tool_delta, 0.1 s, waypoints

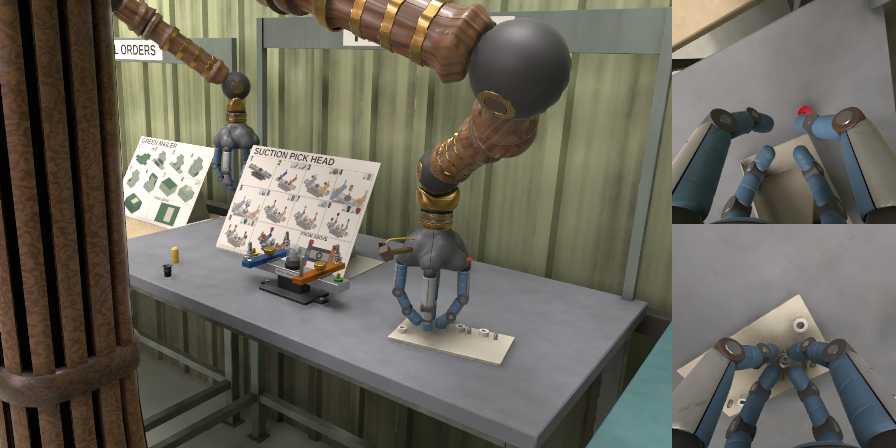R 188 471 1073, 0 100 0, 24 0 97, 24, tips 0 -21 179, 22 0 179, 0 22 178, -21 0 179. L -283 369 1779, 0 100 0, 30 0 95, 42, tips 0 31 179, 31 0 178, 0 -30 179, -30 0 179. Base. Camera 507, 1 26 96, 100 -3 0

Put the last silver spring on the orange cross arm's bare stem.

R502500502500500499501t500500500i501500500m500500500r500500500 L500500500500500501501t500500500i500499500m500500500r500500500 B500500500
